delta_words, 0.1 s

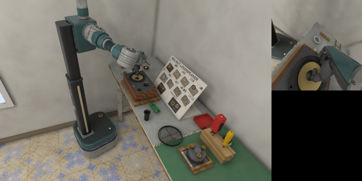R 19 792 1224, 5 99 -12, -36 13 92, 27, tips 16 17 107, 16 75 107, 6 43 74, -10 40 66, -21 39 60. Base. Camera 898, 2 62 79, 100 -3 0

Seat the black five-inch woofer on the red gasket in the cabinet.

R right 1 up 9 away 5 tipaway 0 close 1t500500500i499500500m500500501r500500500l500500501 B500500500
